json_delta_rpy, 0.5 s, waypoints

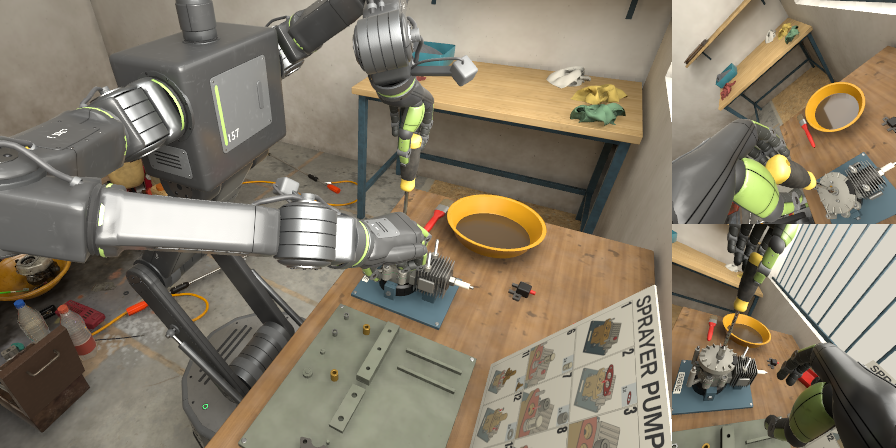R 479 -172 1043, 3 35 -94, 54 78 31, 46, tips 15 16 124, 23 77 125, 6 77 125, -10 40 66, -22 39 59. L 440 1 1141, 0 1 -100, -4 -100 -1, 42, tips 15 -19 124, 21 -76 125, 4 -75 125, -13 -75 121, -27 -76 109. Base. Camera 627 -635 1476, -37 71 -60, 89 45 -2

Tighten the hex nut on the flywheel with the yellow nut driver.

{"right": {"position": {"x": 0.4, "y": 0.2, "z": -0.1}, "index": {"index_x": 0.7, "index_y": 0.0, "index_z": 0.7}, "ring": {"ring_x": -0.1, "ring_y": 0.3, "ring_z": -0.7}, "little": {"little_x": 0.2, "little_y": 0.0, "little_z": 0.1}}, "left": {"position": {"x": 0.2, "y": 0.1, "z": -0.2}, "grip": 0.30, "thumb": {"thumb_x": -0.9, "thumb_y": -6.8, "thumb_z": 0.0}, "index": {"index_x": 0.0, "index_y": 5.9, "index_z": 0.0}, "middle": {"middle_x": 0.0, "middle_y": 7.7, "middle_z": 0.0}, "ring": {"ring_x": 0.0, "ring_y": 8.2, "ring_z": 0.0}, "little": {"little_x": -0.1, "little_y": 9.7, "little_z": 0.0}}}
